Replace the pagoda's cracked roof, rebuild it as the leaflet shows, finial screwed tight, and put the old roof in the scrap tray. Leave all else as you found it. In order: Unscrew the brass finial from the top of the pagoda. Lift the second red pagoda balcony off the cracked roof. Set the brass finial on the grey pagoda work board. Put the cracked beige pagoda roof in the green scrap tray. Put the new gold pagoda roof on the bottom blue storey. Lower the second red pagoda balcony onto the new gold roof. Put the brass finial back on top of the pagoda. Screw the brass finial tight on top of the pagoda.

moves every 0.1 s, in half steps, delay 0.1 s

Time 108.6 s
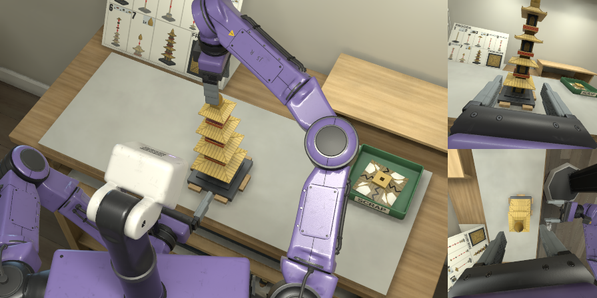C554 R493764478500600500472500404070e549728416 L476825456545500589589500455080e391774434

R536486387
R533486390
R528488404
R520492429
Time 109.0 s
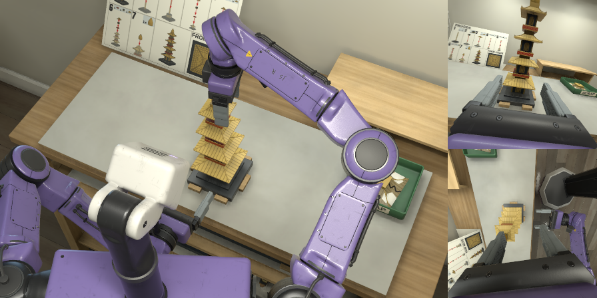C554 R498761460499600501472501404070e563728408 L476825455545500589589500455080e391774434

R514496453
hold
R503500490
hold
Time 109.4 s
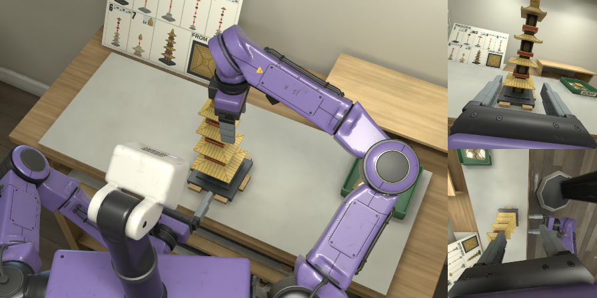C554 R500760452500600501472500404070e566728405 L476825455545500589589500455080e391774434

hold
hold
hold
R500500498
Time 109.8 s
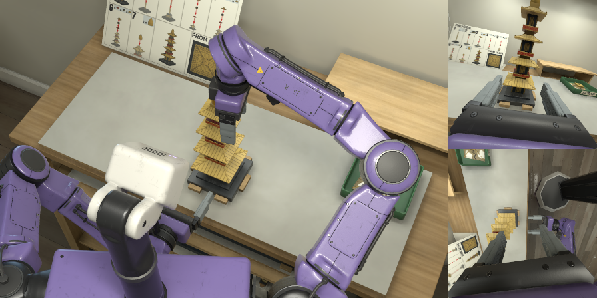C554 R500760452500600500472500404070e566728405 L476825455545500589589500455080e391774434

hold
hold
hold
hold
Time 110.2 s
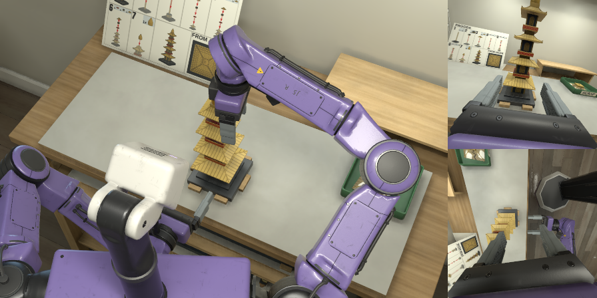C554 R500760452500600500472500404070e566728405 L476825455545500589589500455080e391774434

done
